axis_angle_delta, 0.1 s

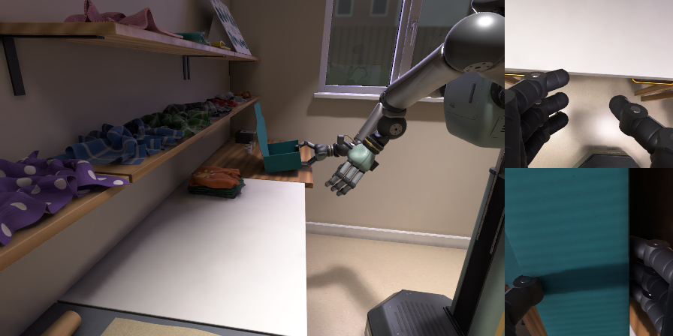R 651 -439 836, 98 7 -19, -20 4 -98, 67, tips 0 -45 145, 23 39 147, 0 40 147, -23 41 147. L 525 191 931, 59 0 -81, 1 -100 1, 38, tips 0 29 145, 23 -26 147, 0 -27 147, -23 -27 147. Base. Camera 633 1087 1268, 16 -93 -32, -98 -18 2

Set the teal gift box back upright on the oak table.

right position: 0.0 0.0 0.3; rotation: -0.03 -1.00 -0.03 0.3; gripper: 5.2; thumb: 0.0 0.2 0.0; index: 0.0 -0.1 0.0; middle: 0.0 -0.2 0.0; ring: 0.0 -0.2 0.0
left position: 0.0 0.0 0.0; gripper: 3.8; thumb: 0.0 0.0 0.0; index: 0.0 0.0 0.0; middle: 0.0 0.0 -0.1; ring: 0.0 0.0 0.0
base: 0.0 0.0 0.0
